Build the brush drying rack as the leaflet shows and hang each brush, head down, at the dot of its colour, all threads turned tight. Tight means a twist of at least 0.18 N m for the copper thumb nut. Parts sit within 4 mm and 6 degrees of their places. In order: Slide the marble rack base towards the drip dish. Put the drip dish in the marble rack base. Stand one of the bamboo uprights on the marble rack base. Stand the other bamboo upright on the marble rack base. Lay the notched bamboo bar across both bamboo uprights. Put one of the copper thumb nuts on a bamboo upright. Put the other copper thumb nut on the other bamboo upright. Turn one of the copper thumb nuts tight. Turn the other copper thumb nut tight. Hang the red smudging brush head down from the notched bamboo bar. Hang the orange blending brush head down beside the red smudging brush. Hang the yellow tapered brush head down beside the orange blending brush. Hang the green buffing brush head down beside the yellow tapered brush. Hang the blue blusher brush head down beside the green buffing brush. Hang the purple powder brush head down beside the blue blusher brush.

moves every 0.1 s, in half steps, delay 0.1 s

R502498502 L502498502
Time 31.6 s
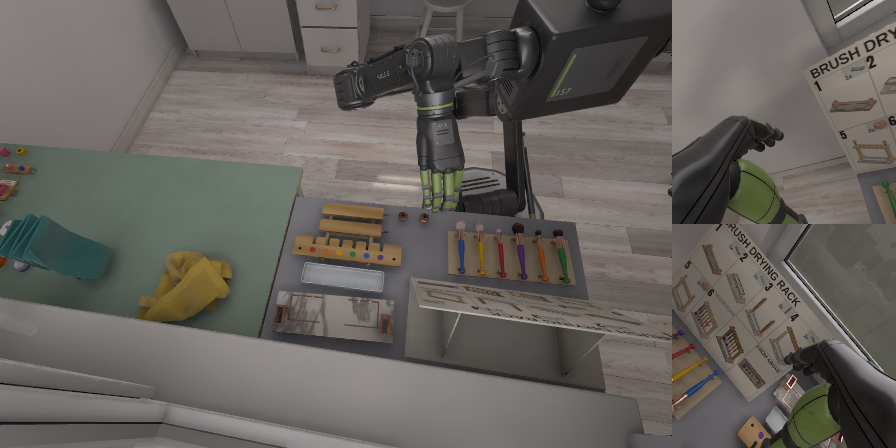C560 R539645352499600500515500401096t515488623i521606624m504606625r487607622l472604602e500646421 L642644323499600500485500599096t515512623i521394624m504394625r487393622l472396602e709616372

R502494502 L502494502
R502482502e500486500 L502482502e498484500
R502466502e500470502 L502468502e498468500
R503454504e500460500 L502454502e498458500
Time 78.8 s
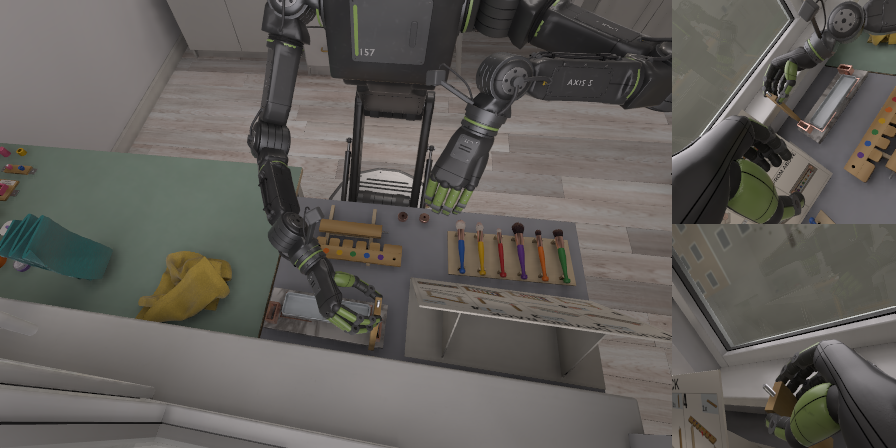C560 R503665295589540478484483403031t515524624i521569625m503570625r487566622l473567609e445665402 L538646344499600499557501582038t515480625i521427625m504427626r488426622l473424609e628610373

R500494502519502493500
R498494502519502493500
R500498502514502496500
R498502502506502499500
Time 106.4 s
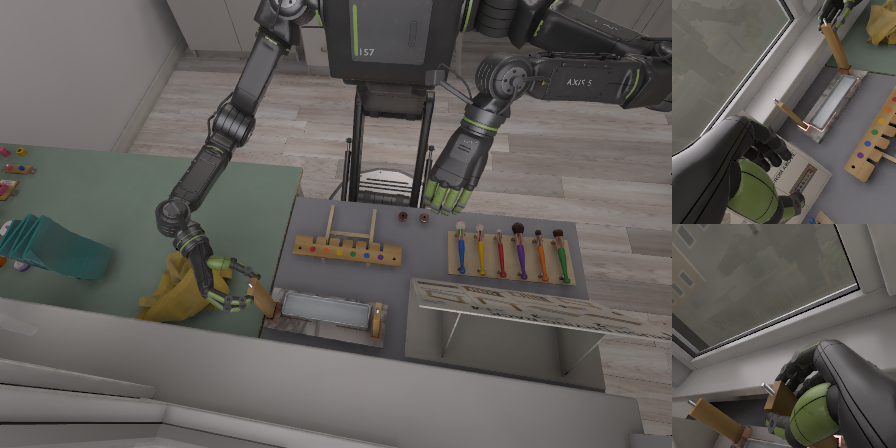C560 R443666308593533482481499402031t515525624i521570625m504571625r487567621l472568609e423661414 L538646344499600499557501582038t515480625i521427625m504427626r488426622l473424609e628610373

R502508502
R502508502
R500508502
R501508504
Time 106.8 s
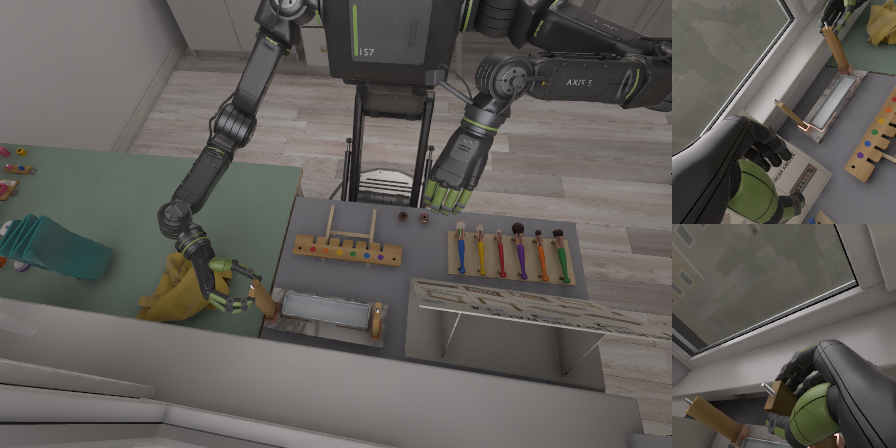C560 R443669308593533482481499402031t515525624i521570625m504571625r487567621l472568609e424662413 L538646344499600499557501582038t515480625i521427625m504427626r488426622l473424609e628610373

R503508504t500523493i499485496
R500506502
R500506502
R500506502
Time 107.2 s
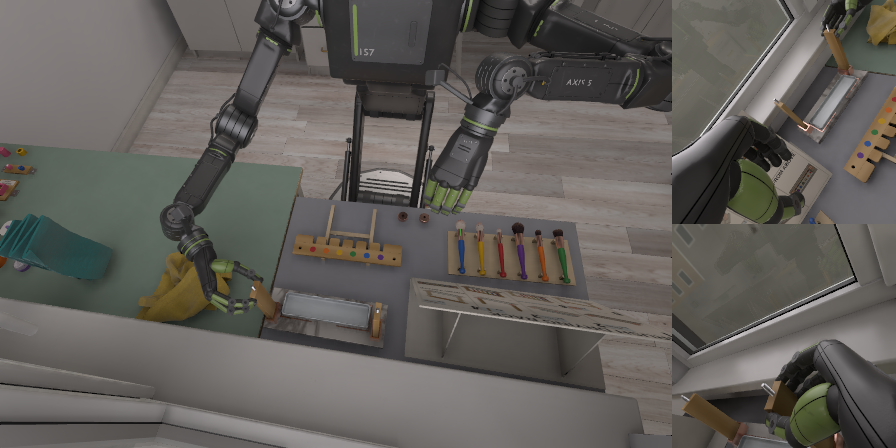C560 R443671308593533482481499402031t515525624i521570625m504571625r487567622l472568609e425662413 L538646344499600499557501582038t515480625i521427625m504427626r488426622l473424609e628610373

R500508502
R500506502
R500504502500500502500
hold
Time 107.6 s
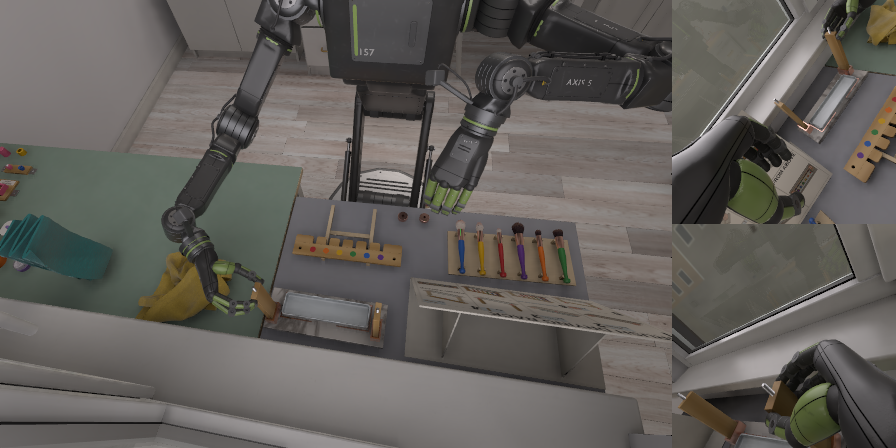C560 R443673308593533482482499402031t515525624i521570625m504571625r487567622l472568609e425662413 L538646344499600499557501582038t515480625i521427625m504427626r488426622l473424609e628610373

hold
Rt500518495i500489497m500494498
R500496502t500506499i500496499m500498499r500499500
Rt500499500i500501500m500501500r500501500l500501500
Rt500497500i500503500m500503500r500504500l500504500
Rt500496500i500505500m500505500r500506500l500506500
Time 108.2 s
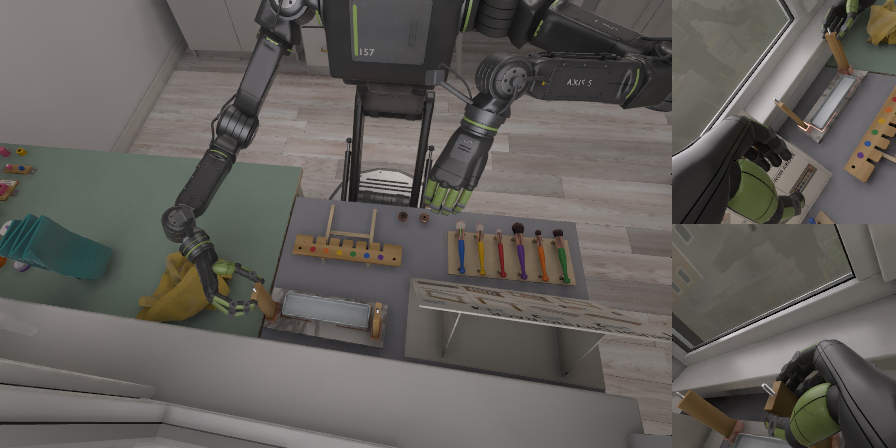C560 R443673308592534482482499402034t515523624i521571625m504572625r487568622l472568609e425662413 L538646344499600499557501582038t515480625i521427625m504427626r488426622l473424609e628610373

Rt500492500i500507500m500507500r500509500l500511500
Rt500494500i500505500m500503500
Rt500497500i500501500l500505500
R496496503t500490500i500509500m500509500r501511500l500510500
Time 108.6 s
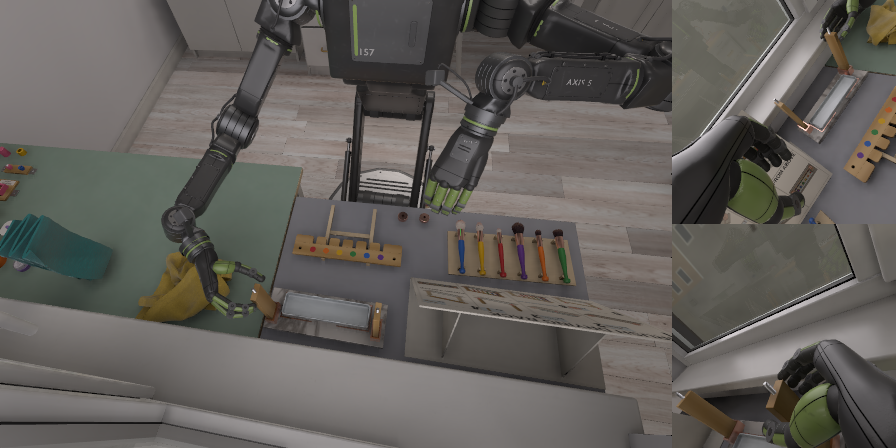C560 R443673308592534482482499402047t515516624i521578625m504578625r487577622l472579609e425662413 L538646344499600499557501582038t515480625i521427625m504427626r488426622l473424609e628610373

R489494506t500488500i500511500m500512500r501513500l500512499
R479488511i500510500
R471482521498500502500
R474480540501500508500
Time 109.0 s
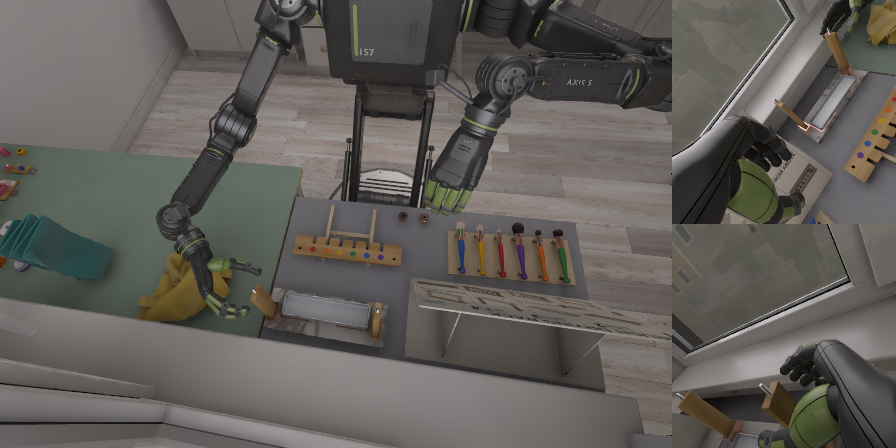C560 R439672310592534482481499402068t515505624i521588625m504589625r488589622l472591609e424662414 L538646344499600499557501582038t515480625i521427625m504427626r488426622l473424609e628610373

R487480563502500516500
R506484578503500522500
R524490579506498525500
R541500569506498527500
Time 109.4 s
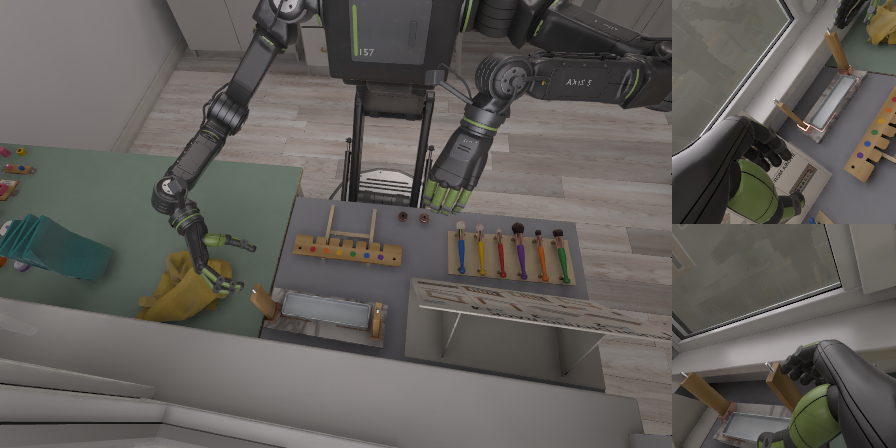C560 R437669323587547483481499402070t515504624i521589625m504589625r488590622l472591609e417663427 L538646344499600499557501582038t515480625i521427625m504427626r488426622l473424609e628610373

R554512550505498532500
R562524535505498534500
R567530528505498536500
R569532526507498535500
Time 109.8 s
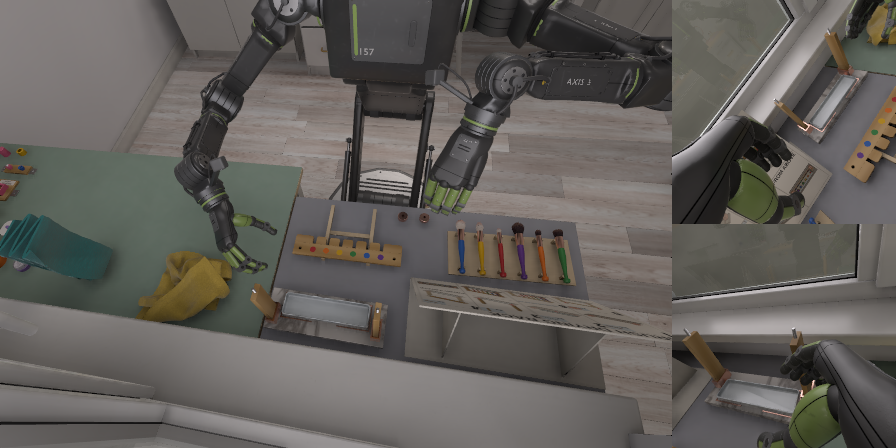C560 R449674334573567486482499402070t515504624i521589625m504589625r488590622l472591608e412663438 L538646344499600499557501582038t515480625i521427625m504427626r488426622l473424609e628610373

R568530524507498535500
R568532524506496538500
R569534526506498538500
R568536524507498535500
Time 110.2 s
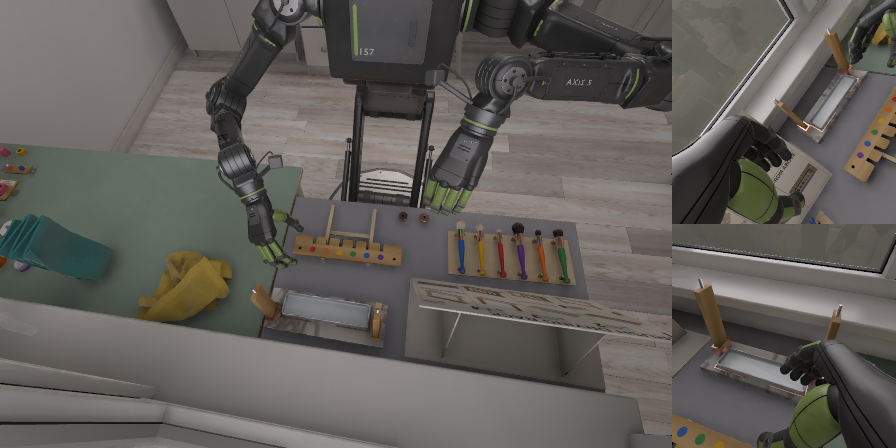C560 R464684340548587490483499401070t515504624i521589625m504589625r488590622l472591608e415666436 L538646344499600499557501582038t515480625i521427625m504427626r488426622l473424609e628610373

R566540524507498535500
R566544524506498538500
R568548524506498538500
R566548524505500536500
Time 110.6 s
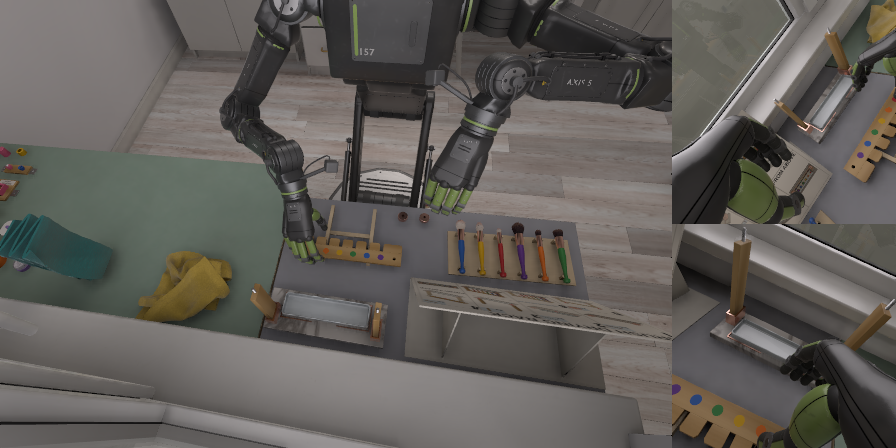C560 R477694345523597495484499401070t515504624i521589625m504589625r488590622l472591608e425672430 L538646344499600499557501582038t515480625i521427625m504427626r488426622l473424609e628610373

R562546523505500534500e554520468
R551538518505498530500
R535526515503498522500
R520514509502500512500
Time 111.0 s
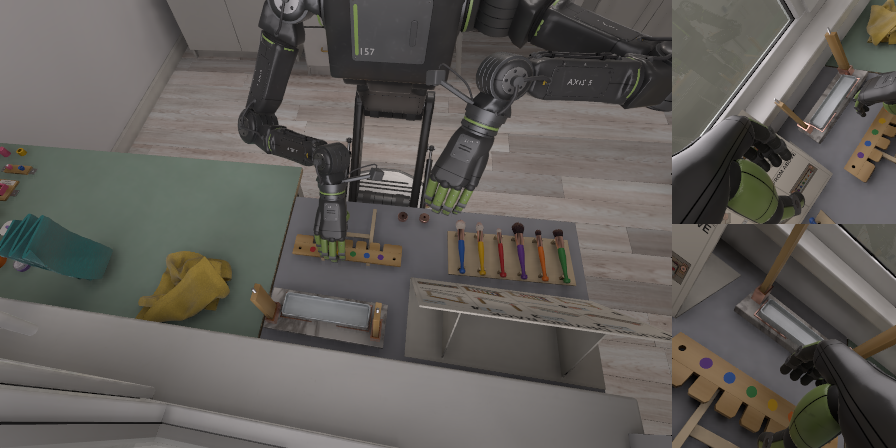C560 R487703349503600498484499401070t515504624i521589625m504589625r488590622l472591608e433675425 L538646344499600499557501582038t515480625i521427625m504427626r488426622l473424609e628610373

R507506505
hold
hold
hold
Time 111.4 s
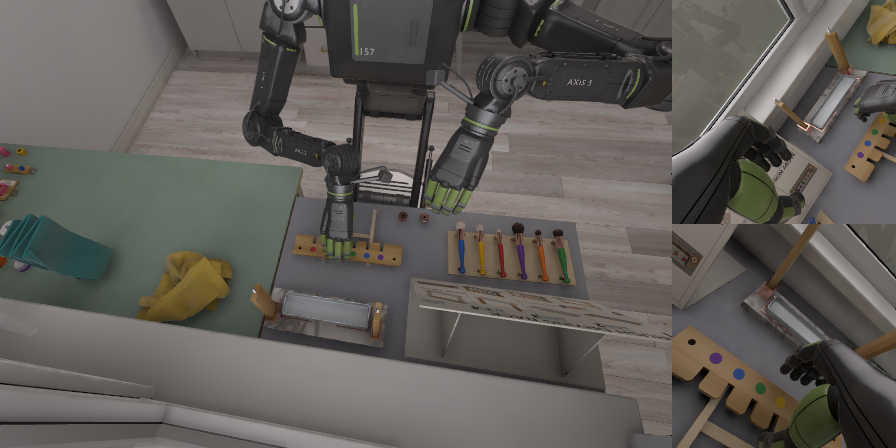C560 R489704349500600499484499401070t515504624i521589625m504589625r488590622l472591608e436676424 L538646344499600499557501582038t515480625i521427625m504427626r488426622l473424609e628610373

R498504500
R498512500500502500500
R496522501502502500500
R498528498502502500500
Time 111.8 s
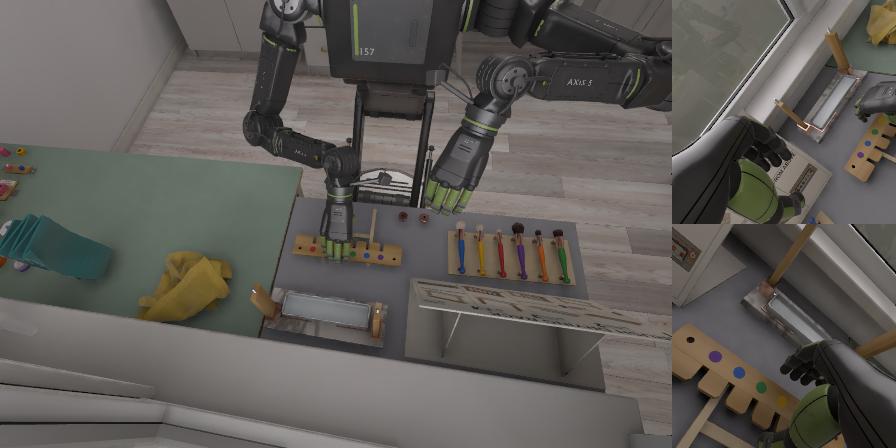C560 R488706349500600499483499401070t515504624i521589625m504589625r488590622l472591608e437676424 L538646344499600499557501582038t515480625i521427625m504427626r488426622l473424609e628610373

R496528499
R498524500
R496518503
R498510502
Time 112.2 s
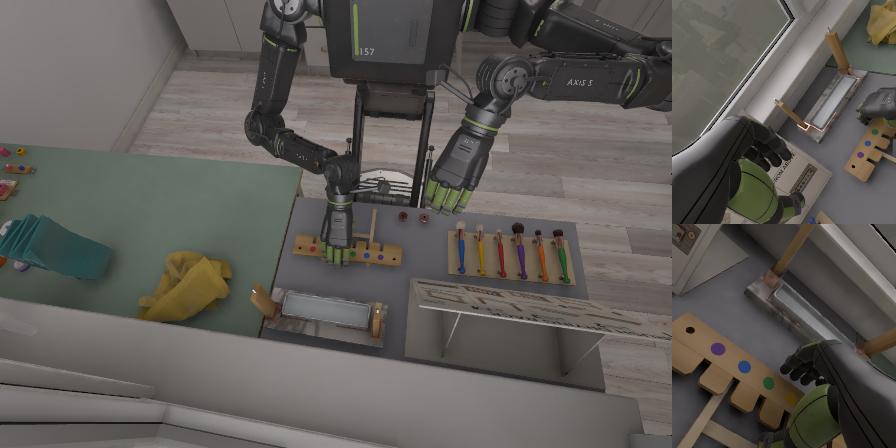C560 R488712348500600500483500402070t515504624i521589625m504589625r488590622l472591608e437677425 L538646344499600499557501582038t515480625i521427625m504427626r488426622l473424609e628610373

hold
R500500502
R500498502
hold
Rt500505500i500495500m500495500r500495500l500494501
Rl500493501
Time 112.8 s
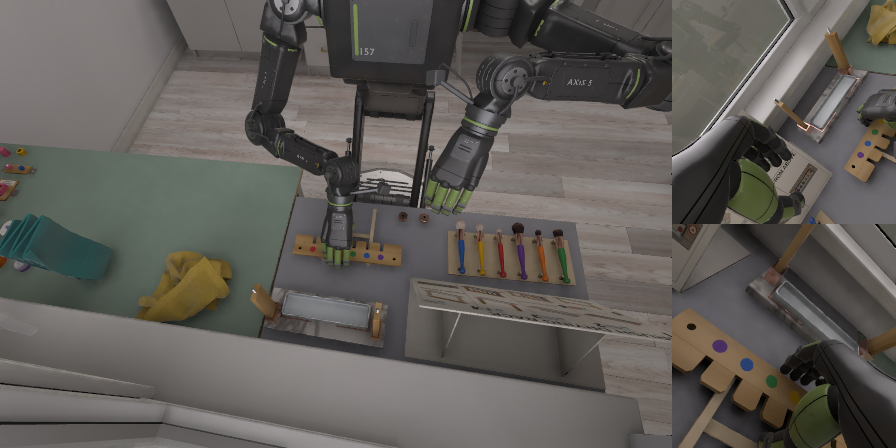C560 R488713349500600500483500402070t515504624i521589625m504589625r488590622l472591609e437677426 L538646344499600499557501582038t515480625i521427625m504427626r488426622l473424609e628610373

Rt500505500i500495500m500495500r500495500
Rt500505500i500495500m500495500r500495500l500496500
Rt500504500i500495500m500495500r500495500l500496500
Rt500504500i500495500m500495500r500495500
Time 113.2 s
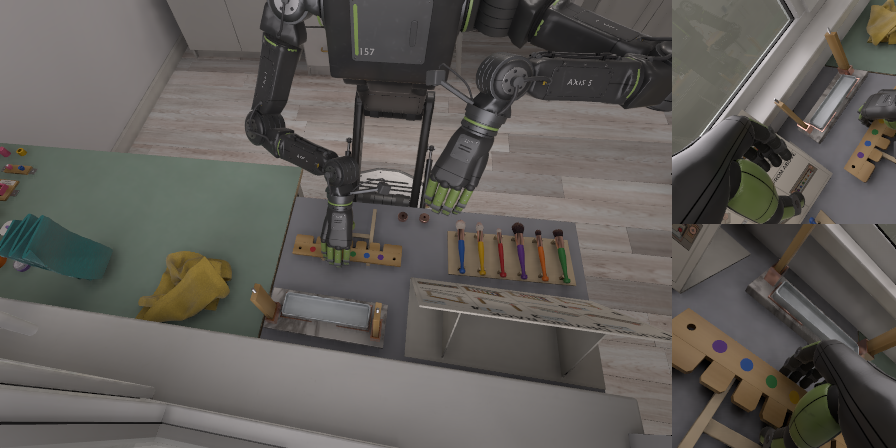C560 R488713349500600500483500402059t515510624i521583625m504583625r488584622l472583610e437677426 L538646344499600499557501582038t515480625i521427625m504427626r488426622l473424609e628610373

Rt501500500i500499500m500501500r500494500l500497500
Rt501508500i500497500m500499500
Rt501517498i500493499m500498499r500499500
Rt500523497i500490499m500495499r500498500
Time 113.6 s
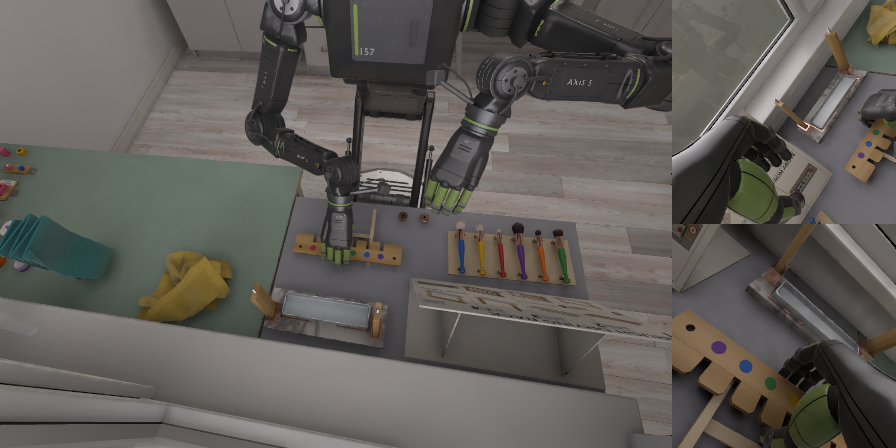C560 R488713349500600500483500402055t516511625i521581625m504581625r488579622l472579610e437677426 L538646344499600499557501582038t515480625i521427625m504427626r488426622l473424609e628610373

Rt500521497
R498490502t500521497i500487499m500493500r500497499l500498500
R498478500
R497462496m500493499
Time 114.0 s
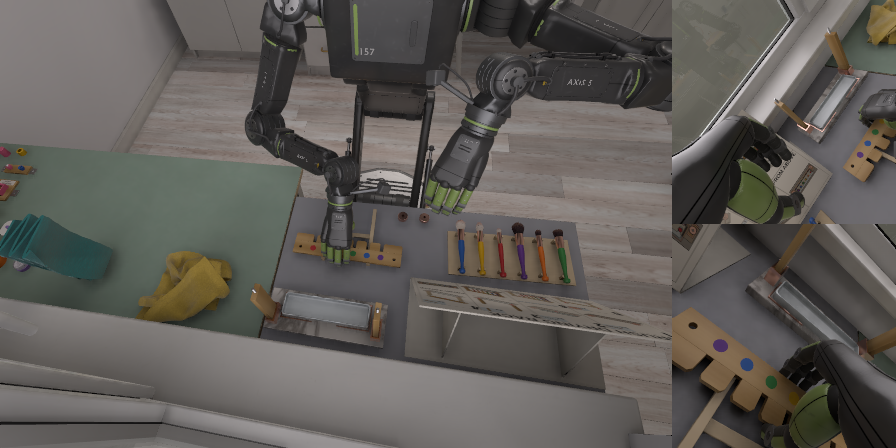C560 R488712349500600500483500402053t516513624i521580626m504580625r488580622l472578610e437677426 L538646344499600499557501582038t515480625i521427625m504427626r488426622l473424609e628610373

R497446490500502500500m500494499
R489432479e496480462
R485422468e493474455
R480418461500502500500e496470450
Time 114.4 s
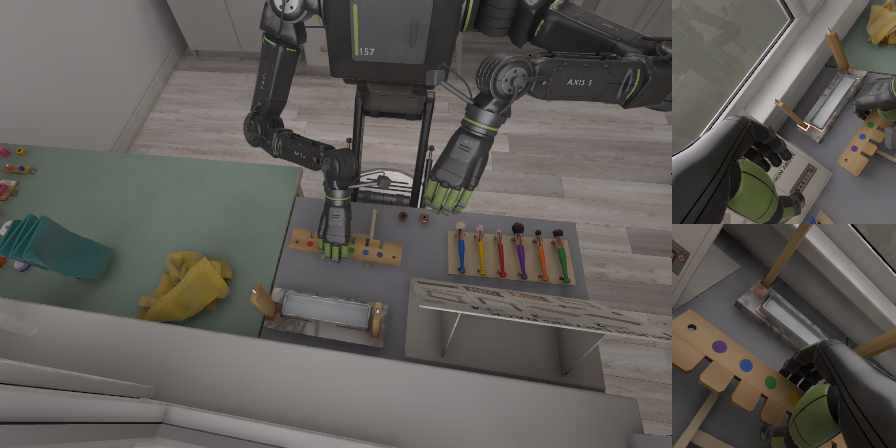C560 R486700345500600500482500402053t516512624i521580626m504580625r488580621l472577610e437673418 L538646344499600499557501582038t515480625i521427625m504427626r488426622l473424609e628610373

R480416459
R479414455
R479416455500502500500
R479416455t499522497
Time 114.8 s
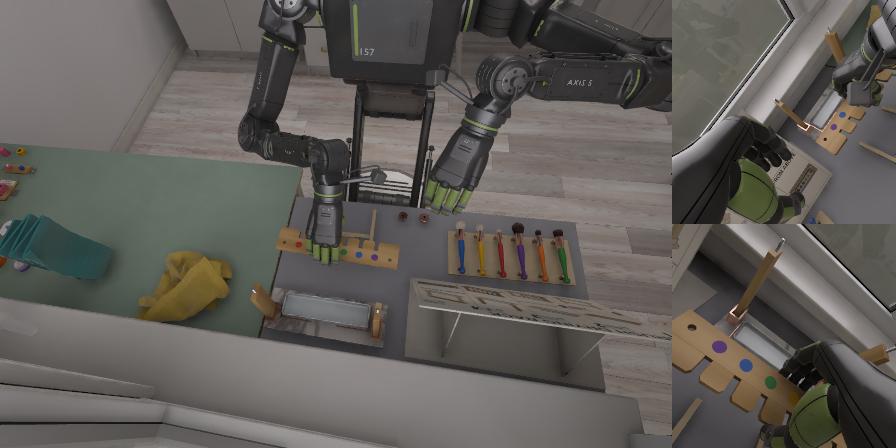C560 R482682335500600500481500402053t516512624i521580626m504580625r488580621l472577610e437666407 L538646344499600499557501582038t515480625i521427625m504427626r488426622l473424609e628610373

R479418455
R478426447498502502500
R478438439
R479456430
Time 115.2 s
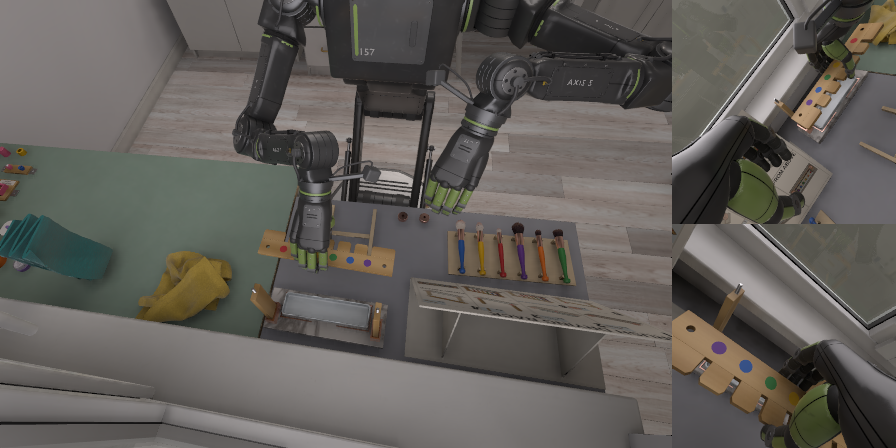C560 R478666324499600500480500402053t515512624i521580626m504580625r488580621l472577610e439656396 L538646344499600499557501582038t515480625i521427625m504427626r488426622l473424609e628610373

R481472428
R484488434
R485498444
R488504459
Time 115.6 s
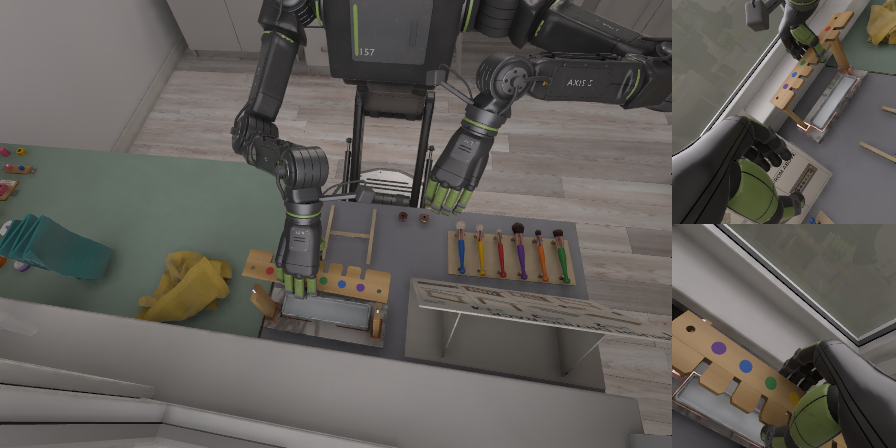C560 R475661309499600501480501402053t514512624i521580626m504580625r488580621l472577610e443648389 L538646344499600499557501582038t515480625i521427625m504427626r488426622l473424609e628610373

R492504477
R497500490
hold
hold
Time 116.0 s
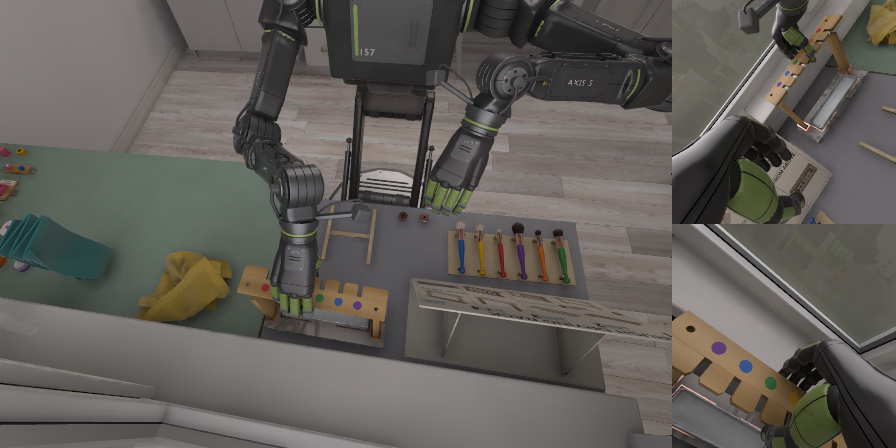C560 R473662304499600500480500402053t514512624i521580626m504580625r488580621l472577610e444647388 L538646344499600499557501582038t515480625i521427625m504427626r488426622l473424609e628610373

hold
R499502504498500498500
R501504504497498496500
R503506504
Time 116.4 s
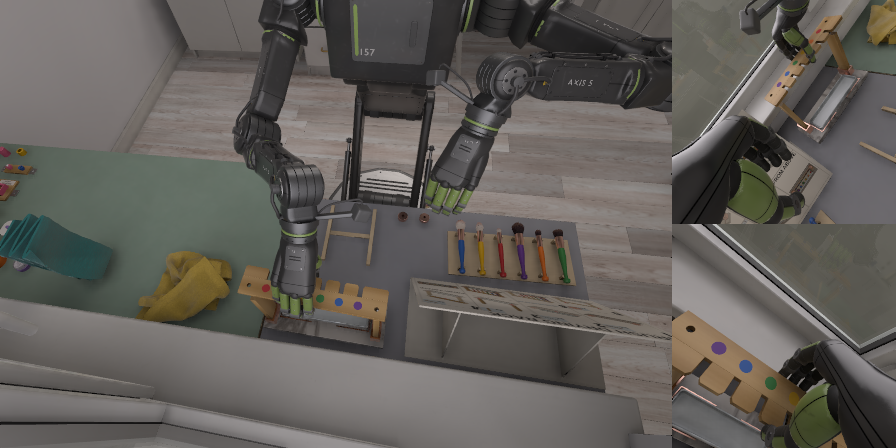C560 R474663304500600499480499402053t514512624i521580626m504580625r488580621l472577610e444647389 L538646344499600499557501582038t515480625i521427625m504427626r488426622l473424609e628610373

R503504504499498496500
R501502504
hold
hold
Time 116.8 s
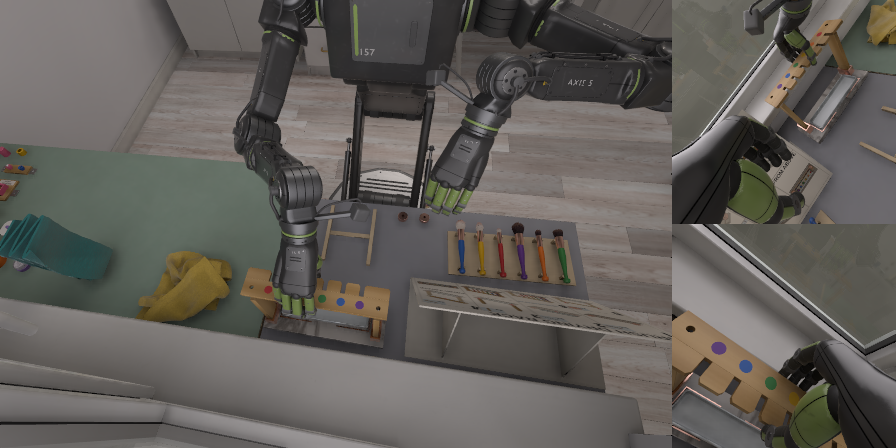C560 R474664304502600499481499402053t514512624i521580626m504580625r488580621l472577610e444649390 L538646344499600499557501582038t515480625i521427625m504427626r488426622l473424609e628610373

hold
R499500504
R499502504
R499506504500498502500
R498508502
R498508502500500500500
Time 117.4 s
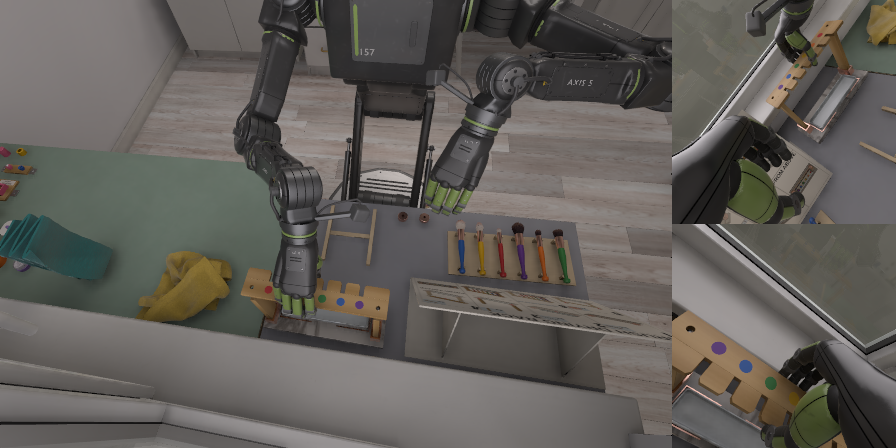C560 R474665304501600499482499402053t514512624i521580626m504580625r488580621l472577610e444649390 L538646344499600499557501582038t515480625i521427625m504427626r488426622l473424609e628610373

R498508502
R499508504e494500501
R499508504
R498506502
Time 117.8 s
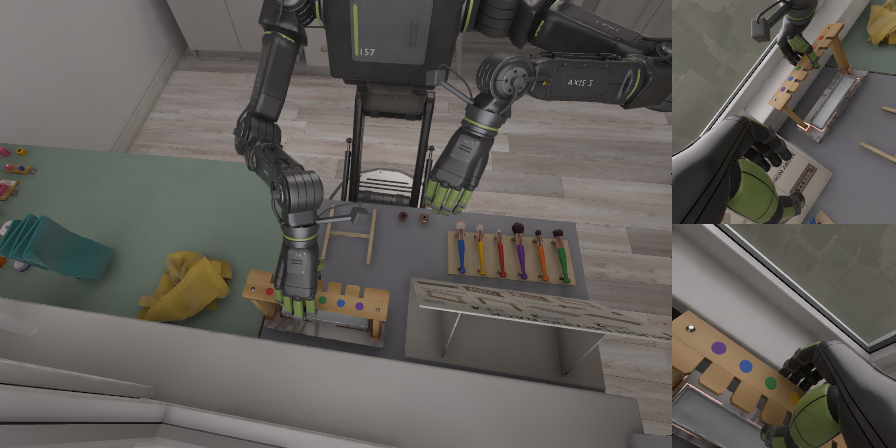C560 R474667304501600499482500402053t514512624i521580626m504580625r488580621l472577610e443650391 L538646344499600499557501582038t515480625i521427625m504427626r488426622l473424609e628610373

R498506502
R498504502
hold
hold
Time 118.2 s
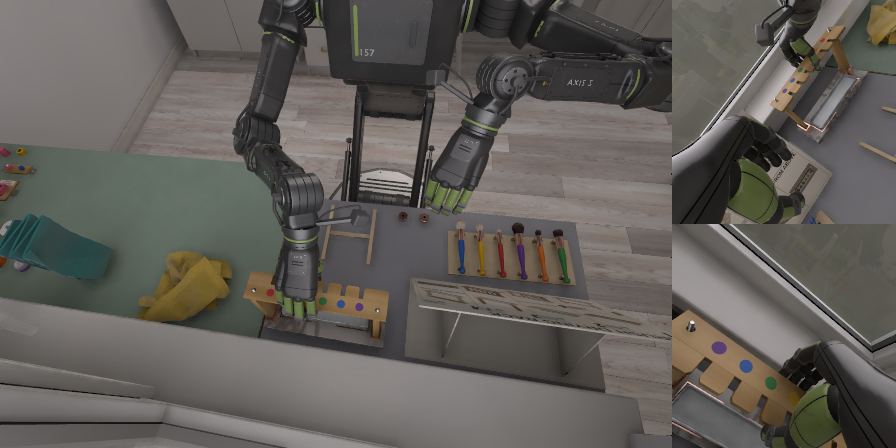C560 R474669304501600499482499402053t514512624i521580626m504580625r488580621l472577610e443651391 L538646344499600499557501582038t515480625i521427625m504427626r488426622l473424609e628610373

hold
hold
R498500502
Rt501522496i499489498r501498500
R499500504
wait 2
Rt501516498i500491499m500495499r500498500
R498498502t500505500i500497500m500498500r500499500
Rt500499500i500501500m500501500r500501500l500501500
Rt500497500i500503500m500503500r500503500l500504500
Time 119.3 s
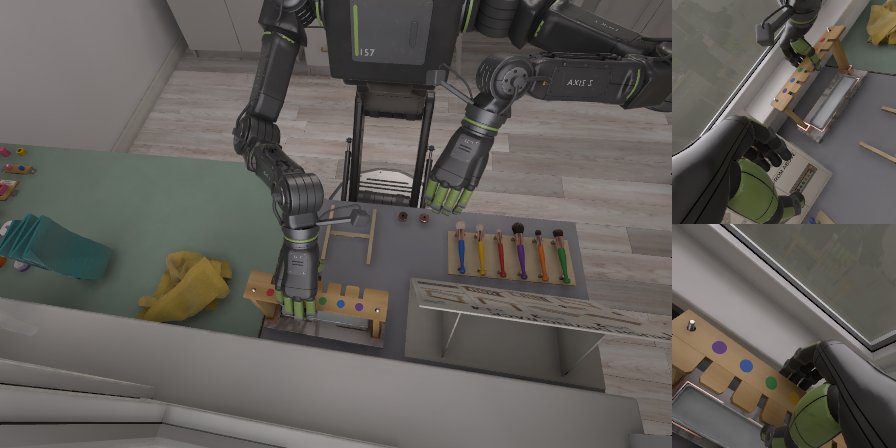C560 R474669304501600499482499402055t515511624i521581625m504581626r488581622l472577610e443651391 L538646344499600499557501582038t515480625i521427625m504427626r488426622l473424609e628610373

Rt500496500i500505500m500505500r500506500l500505500
Rt500492500i500509500m500509500r500508500l500512499
Rt500494500i500506500m500506500l500511499
Rt500497500
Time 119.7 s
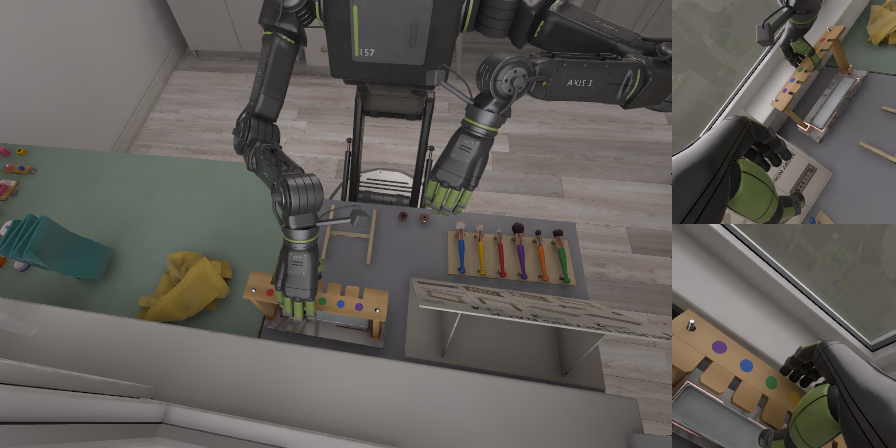C560 R474669304501600499482499402068t515505624i521588625m504588626r488588622l472587609e443651391 L538646344499600499557501582038t515480625i521427625m504427626r488426622l473424609e628610373

R498494502
R498486502r499501500
R499476504
R496464513
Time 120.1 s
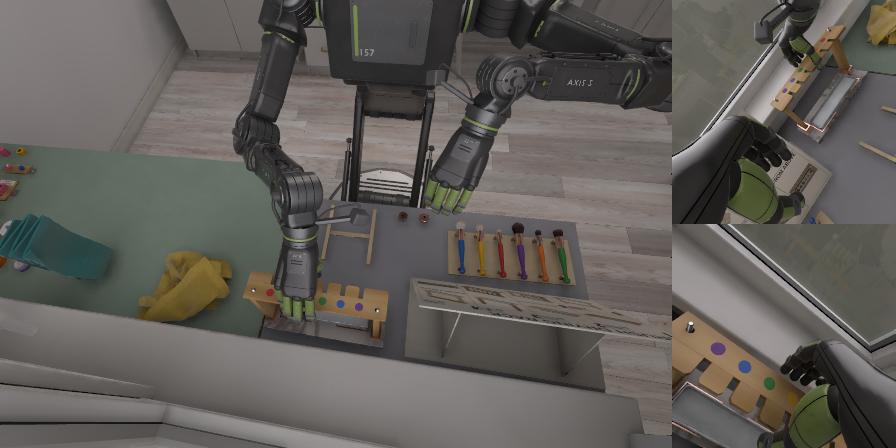C560 R474667305501600499482499402070t514504624i521589625m504589626r488590622l472592608e443650391 L538646344499600499557501582038t515480625i521427625m504427626r488426622l473424609e628610373

R488456528
R478460552
R471472573
R465480586
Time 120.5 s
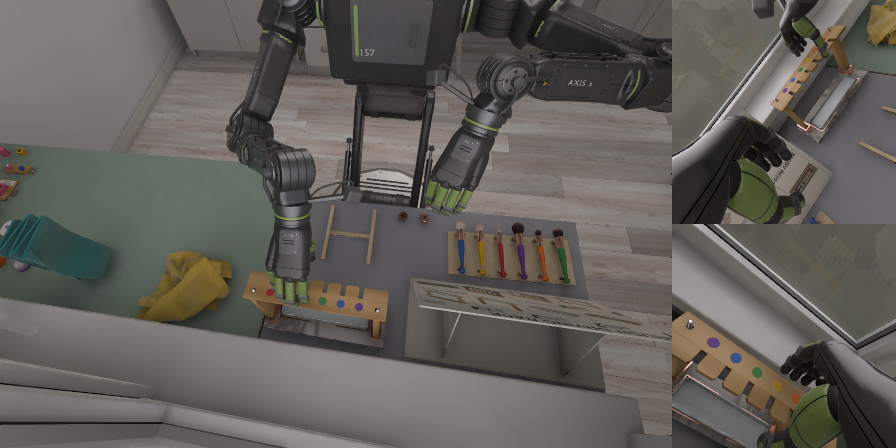C560 R471660312501600499481499402070t514504624i521589625m504589626r487590622l472592608e439650392 L538646344499600499557501582038t515480625i521427625m504427626r488426622l473424609e628610373

R465484586
R474488567
R482492543
R491496522
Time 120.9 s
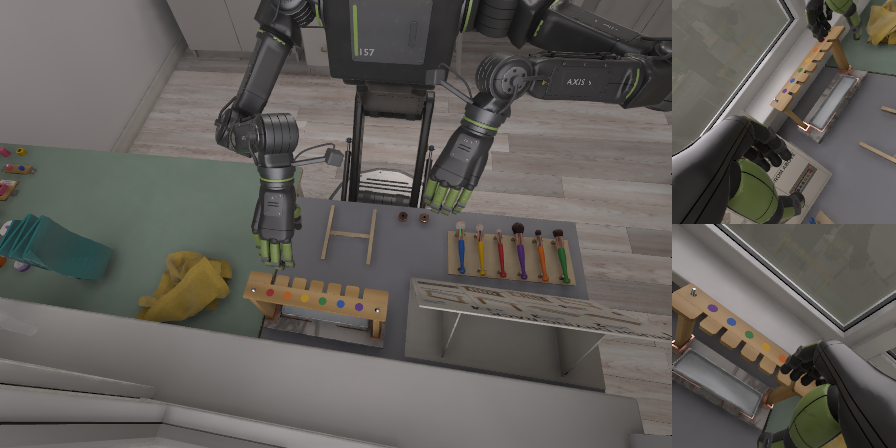C560 R464657328501600498482498402070t514504624i521589625m504589626r487590622l472592608e430654401 L538646344499600499557501582038t515480625i521427625m504427626r488426622l473424609e628610373

R497500509502500500500
hold
R500498502
hold
hold
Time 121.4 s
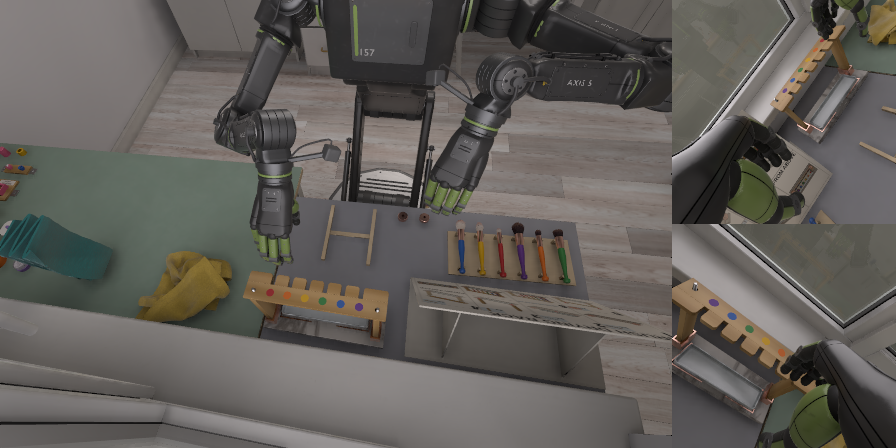C560 R464657330501600499482499402070t514504624i521589625m504589626r487590622l472592608e428654402 L538646344499600499557501582038t515480625i521427625m504427626r488426622l473424609e628610373

R500496502
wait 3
Lt500501500i500498501
Lt500508501i501490502m500495501r500506498l500501500
Lt500519501i501481501m501484501r501519487l502515496
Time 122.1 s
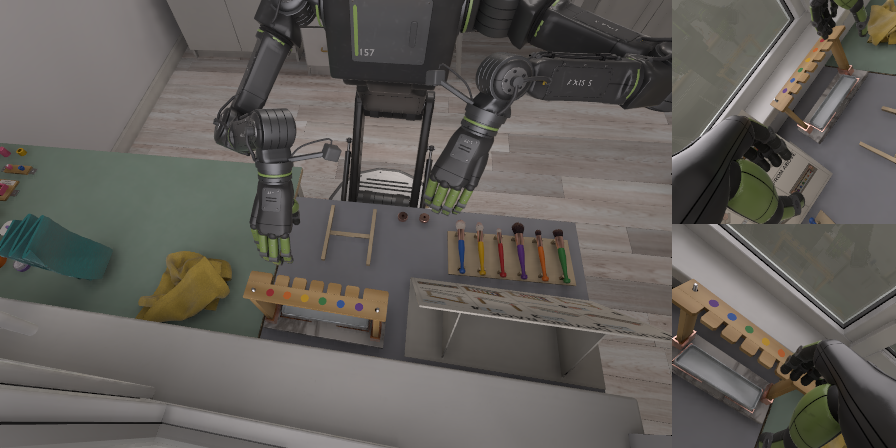C560 R464657330501600499482499402070t514504624i521589625m504589626r487590622l472592608e428654402 L538646344499600499557501582042t515482625i521424627m504426626r488427621l473424609e628610373

Lt500527499i502473498m502474500r502531468l506533480
Lt500525498i502480498m502473499r502526454l506534462
Lr502514463l504520458
Li501495499l501506474
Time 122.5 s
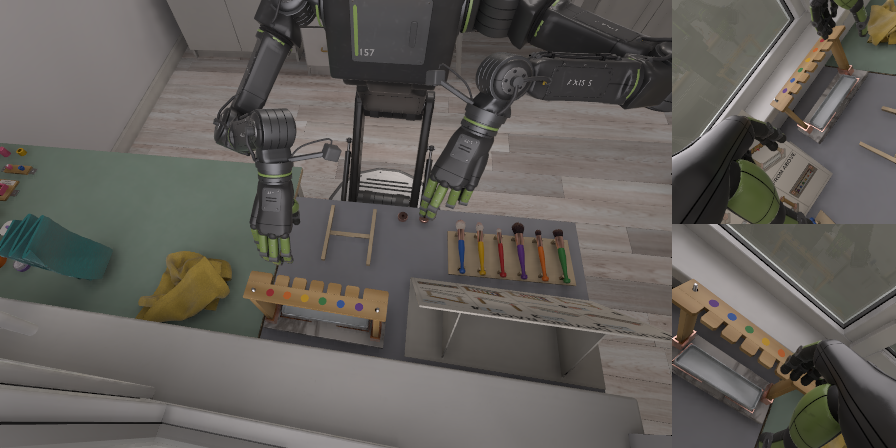C560 R464657330501600499482499402070t514504624i521589625m504589626r487590622l472592608e428654402 L538646344499600499557501582096t515510623i523397625m506396626r490460576l479462573e628610373

Ll500500490
Lr500499495l500499496
Lr500500498l501500498
Lr500500498l500500498
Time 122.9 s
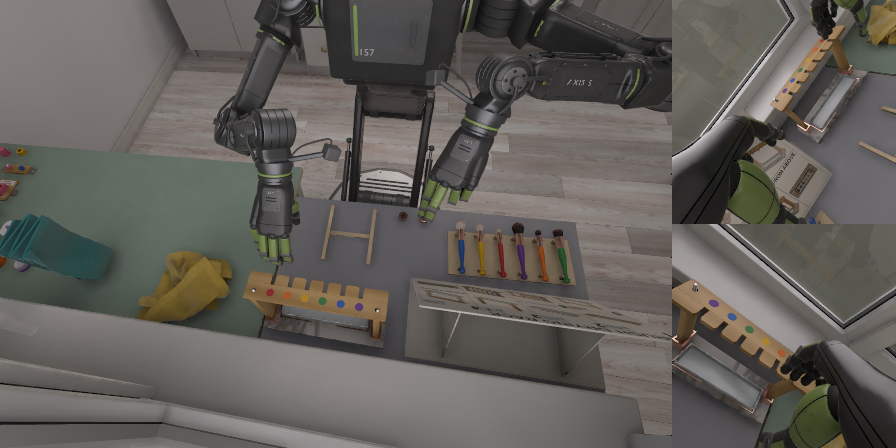C560 R464657330501600499482499402070t514504624i521589625m504589626r487590622l472592608e428654402 L538646344499600499557501582096t515512623i524395624m506394626r490460568l479462561e628610373

Lr500500498
Lr500500499
Rt501499500i501502500m500501500r500499500 Lr500499499l500499499
Rt501494500i501507500m501505500r500486498l501495501
Rt500488500i502512500m502511500r501460481l504469500
Rt500486499i502511500m502514500r502455461l507449480
